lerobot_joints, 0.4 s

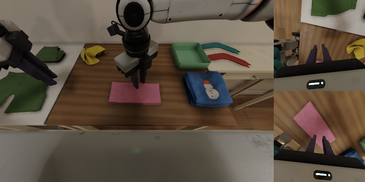R joints 106 13 -94 105 102 -89 49, 377 -10 103, 6 -6 -100, 66 -74 9, 28. L joints 90 73 -65 123 101 -109 -18, 357 322 155, 6 0 -100, 94 34 6, 22. Torso joints 269. Base. Head 0 58. Camera 139 0 423, 52 0 -85, 0 -100 0
{"right_j1.pos": 106.2, "right_j2.pos": 13.5, "right_j3.pos": -94.0, "right_j4.pos": 105.1, "right_j5.pos": 101.8, "right_j6.pos": -89.4, "right_j7.pos": 48.9, "right_grip.pos": 22, "left_j1.pos": 90.3, "left_j2.pos": 72.8, "left_j3.pos": -65.2, "left_j4.pos": 123.2, "left_j5.pos": 101.4, "left_j6.pos": -108.9, "left_j7.pos": -18.2, "left_grip.pos": 17, "t1.pos": 268.8, "forward.pos": 0.0, "left.pos": 0.0, "turn_left.pos": 0.0, "pan.pos": 0.1, "tilt.pos": 58.3}

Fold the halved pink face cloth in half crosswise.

{"right_j1.pos": 105.6, "right_j2.pos": 5.3, "right_j3.pos": -94.7, "right_j4.pos": 96.8, "right_j5.pos": 102.2, "right_j6.pos": -89.5, "right_j7.pos": 59.7, "right_grip.pos": 22, "left_j1.pos": 90.5, "left_j2.pos": 77.6, "left_j3.pos": -63.8, "left_j4.pos": 117.2, "left_j5.pos": 100.8, "left_j6.pos": -111.7, "left_j7.pos": -21.7, "left_grip.pos": 17, "t1.pos": 268.8, "forward.pos": 0.0, "left.pos": 0.0, "turn_left.pos": 0.0, "pan.pos": 0.1, "tilt.pos": 58.3}
